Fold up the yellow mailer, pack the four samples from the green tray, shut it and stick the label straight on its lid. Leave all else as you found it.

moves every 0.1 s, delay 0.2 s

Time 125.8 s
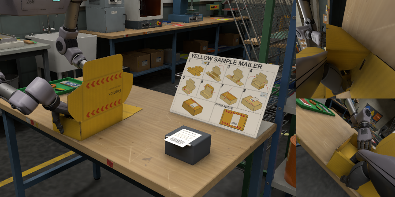C519 R417629527500600500552500585004t515537624i521556625m505555625r489554622l471553609e341573544 L458630566560572465553497585019t515471623i522437624m505437625r488437621l469439609e393568658

L496489505t500506500i501491501m500495500r500495500l499494500
L491471512t500506500i501488501m500494500r500495500l499494500
R500500501 L490458520501500501500i500496500
L492456525503502502500t500498500i500501500r500498500
L503461528507504505500t500495500
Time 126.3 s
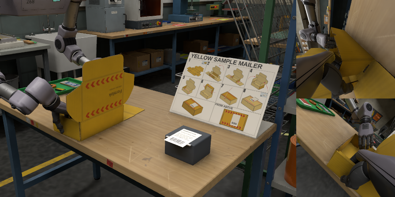C519 R417629527500600500552500585003t515537624i521556625m505555625r489554621l471552609e341573544 L455621570560572465553497585037t515481625i523427626m505431625r487431622l467430609e391566661

L515467530510506508500i500502500
L530478530512508510500i500501500
L541493527513508511500
L547501524513507510500
L548503523513507510500
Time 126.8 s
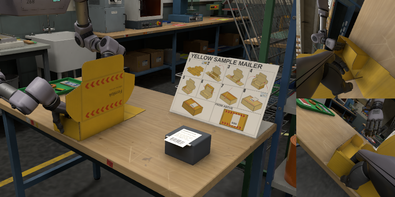C519 R417629528500600500552500585003t515537624i521556625m505555625r489554621l471551609e340573544 L464605587545585474563490577032t515477625i523430625m505430625r487430622l467429609e422561685

R500500503500501500500 L548504524514507510500
R501500508500502500500 L548504523514508510500
R503500512500503500500 L547504523513508510500
R504500515500504500500 L547504523513507510500
R504500515500504500500r500496498l499499500 L548505523514507509500
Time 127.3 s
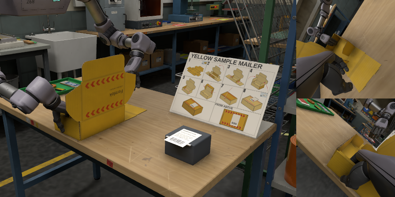C519 R417629530500600500554500584003t516537624i521556625m505555625r489553621l471551609e340573546 L486607598527596489575486565032t515477625i523430625m505430625r487430622l467429609e447558681

R503500513500504500500 L547505522514507509500
R502500508 L534503516510506507500
R500500504 L516501507
hold
hold
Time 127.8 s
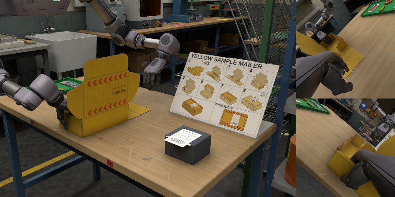C519 R419629536500600500559500581003t516537624i521556625m505555625r489553621l471551609e340574553 L508609609511599507584487552032t515477625i523430625m505430625r487430622l467429609e466555666

R500500500l499499500
Rl499499500
Rl499499500
R501500500l499499500
Rl499499500
Rl499500500
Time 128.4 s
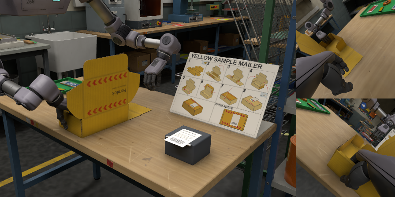C519 R419629536500600500559500581003t516537624i521556625m505555625r489553621l471551609e340574553 L507609609512599507584486552032t515477625i523430625m505430625r487430622l467429609e466555666

Rl499500500
Rl499500499
Rl499499499 Lt501500500i500499500
Lt518493500i501486501m500494502r500499500
Lt542473491i504464496m500471504r499486502l499495500
Lt551453475i506442483m500447498r497466500l496481497
Lt534439459i506446476m500435483r494438484l492464489
Lt502443457m500446474r494442476l491459480
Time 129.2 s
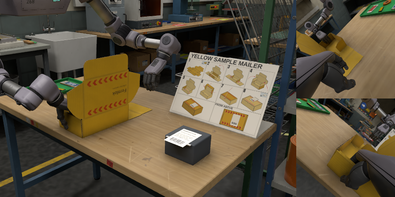C519 R419629536500600500559500581003t516537624i521556625m505555625r489553621l471551609e340574553 L507609609512599507584486552039t544463622i525406625m505413629r486422623l466426609e465555666

Lt485462472l493469480
Lt486482488i501493493m500487488
Lt494495497i501495494m500496495r499495495l499494494
L500503496t497498499l499497497
R500501500 L502514482500499501500m500499499r500498498
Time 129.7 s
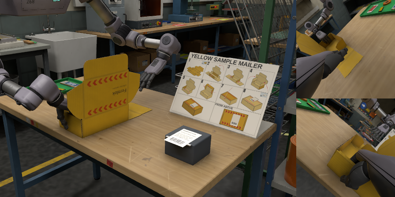C519 R419629536500600500559500581003t516537624i521556625m505555625r489553621l471551609e340574553 L507609609512599507584486552028t558398576i530361602m505349604r480358600l456381588e465555666

R500502500 L502525467500498501500t495498500i500499499
R500503499 L494528461500498500500t498499500
R499504500t503530486i499483493m500491495l500501500 L484525467500496500500t501500500
R499504500 L472515485500489500500
L464505502500482499500
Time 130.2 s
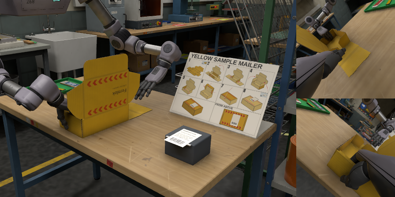C519 R419629536500600500559500581003t516538623i521556625m505555625r489553621l471551609e340574553 L506620596511599508583487555029t554396575i530357597m505347602r480355598l456378585e463561651

L460500510500479499500
L461499508499480500500
L466499504499481501500
L468499501499480501500
L471499498500481500500
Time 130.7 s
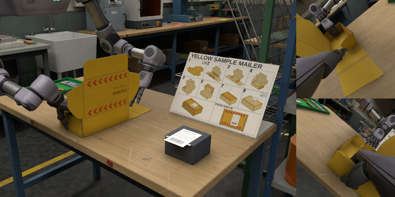C519 R419629536500600500559500581003t516538623i521557625m505555624r489553621l471552609e340574553 L489622596509599511563486576029t556396575i530357597m505347602r480355598l456378585e450565664

L469500496500480500500m500499499
L462501489500474500500
L459501483499470500500
L469501478499476501500m500499499
L482502477499484501500m500499498
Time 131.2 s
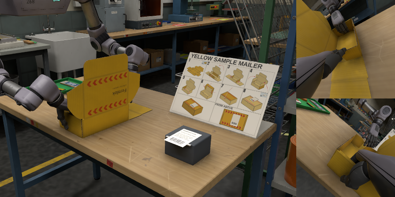C519 R419629536500600500559500581003t516538624i521556625m505555624r489553621l471552609e340574553 L471622594504599514527485595029t556396575i530357597m505347603r480355598l456378585e433565674

L490502476500489500500
L491503479500491500500m500499498
L495501486500495500500m500499500
L499497499499500500500m500500501
L502485517498508500500r500499498
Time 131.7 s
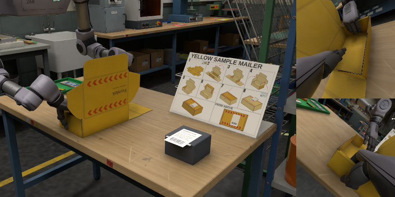C519 R419629536500600500559500581003t516538624i521557625m505555624r489553621l471552609e340574553 L460623583499599514496486599030t556396575i530357597m505346601r480356599l456378585e417570665

L505476533496514501500
R500501501 L514477542496516502500m500501500
R500499501 L521485546496516502500
L528492546496516502500
L531498545496515502500r500500501
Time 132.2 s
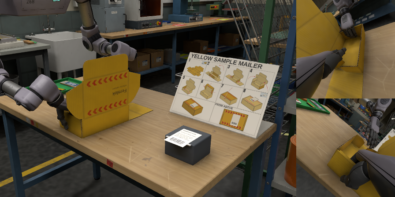C519 R419629536500600500559500581003t516538624i521557625m505555624r489553621l471552609e340574553 L462616593500600509511491599029t556396575i530357597m505347602r480355597l456378585e427563679

L534503543496515502500m500499500
L534508541497515502500
L535513539497515501500
L535517537496515501500
L536519537496515501500
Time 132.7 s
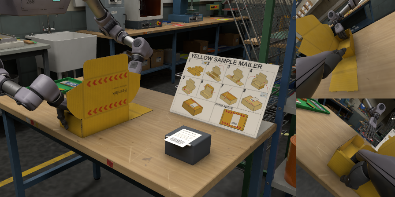C519 R419629536500600500559500581003t516538624i521557625m505555624r489553621l471552609e340574553 L481615617497600501542500591030t556396575i530357597m505346602r480355598l456378585e448546695

L537519537497516501500
L536519535497516501500
L533518532497515501500
L519511519
L506504506500503500500
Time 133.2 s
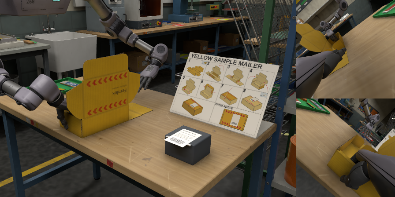C519 R419629536500600500559500581003t516538624i521557625m505555624r489553621l471552609e340574553 L498624634494600495564508577030t556396575i530357597m505346602r480355598l456378585e456548687

hold
hold
R499496499504500496500 L503511502
R498493498507500492500 L506521503
R498493497508500491500 L504526500500501500500
